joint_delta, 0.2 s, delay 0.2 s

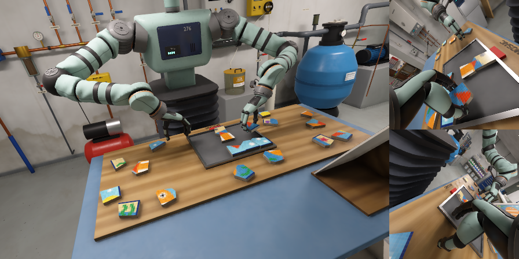R joints 48 61 -63 117 103 -58 -25, 356 -129 66, 0 0 -100, -7 100 0, 57, tips 13 4 105, 18 73 105, 3 74 105. L joints 41 55 -50 110 90 -62 -2, 425 134 65, 0 0 -100, -33 94 0, 40, tips 13 -10 105, 18 -61 106, 3 -64 106. Torso joints 280. Base. Camera 999 -242 434, -85 24 -48, 33 94 -10

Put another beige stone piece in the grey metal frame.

R447603551438706430241501t500499500i500500500m500500500 L615360444347765307161485t500494499i500503499m500502499 B500500500
